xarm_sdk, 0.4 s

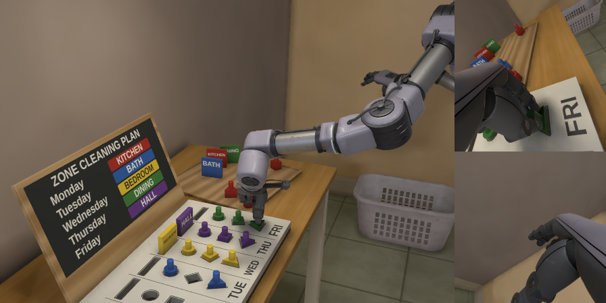R 482 -303 211, 52 -44 -74, 82 1 57, 96, tips 15 -12 123, 26 105 124, 5 106 125, -16 106 122, -40 102 103. L 354 570 64, 1 -4 -100, -63 78 -3, 8, tips 15 -32 125, 21 -56 126, 5 -55 125, -12 -43 55, -28 -40 50. Base. Camera -393 1502 745, 63 -68 -38, -73 -68 0
right.set_servo_cartesian([481.9, -302.9, 211.3, 142.1, 21.4, 74.7])
right.set_gripper_position(850)
right.move_thumb(15.0, -12.1, 123.1)
right.move_index(25.9, 105.4, 124.4)
right.move_middle(5.0, 106.3, 125.3)
right.move_ring(-16.1, 106.2, 121.7)
right.move_little(-39.7, 102.0, 103.2)
left.set_servo_cartesian([354.1, 570.3, 63.6, -178.0, -1.2, -141.0])
left.set_gripper_position(75)
left.move_thumb(15.3, -32.4, 124.6)
left.move_index(21.2, -56.3, 126.0)
left.move_middle(5.0, -55.3, 125.2)
left.move_ring(-11.8, -43.3, 55.2)
left.move_little(-27.8, -40.4, 50.2)
base.move(0.0, 0.0, 0.0)

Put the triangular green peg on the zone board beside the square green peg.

left.set_servo_cartesian([354.1, 570.3, 60.2, -178.0, -1.2, -141.0])
left.set_gripper_position(111)
left.move_thumb(15.1, -29.9, 124.9)
left.move_index(21.3, -58.3, 126.2)
left.move_middle(5.0, -57.7, 125.5)
left.move_ring(-11.7, -43.3, 55.1)
left.move_little(-27.6, -40.5, 50.2)
base.move(0.1, 0.0, 0.0)
